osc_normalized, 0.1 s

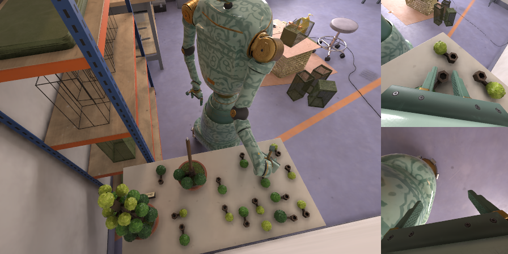R 27 -284 422, 0 1 -100, -1 -100 -1, 110. L 175 511 725, -74 -8 -67, -11 99 -1, 35. Base. Camera 761 595 1715, -33 -45 -83, -76 65 -5

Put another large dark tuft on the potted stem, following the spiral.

[0.000, 0.000, 0.000, 0.000, 0.000, 0.000, -1.00, 0.000, 0.000, 0.000, 0.000, 0.000, 0.000, 0.36, 0.000, 0.000, 0.000]
